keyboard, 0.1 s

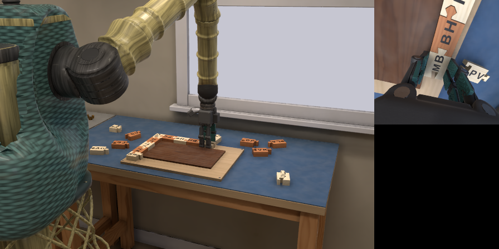R 79 639 1627, 0 100 0, 39 0 92, 44. Base. Camera 678, 0 33 95, 100 1 0

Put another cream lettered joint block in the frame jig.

> z14
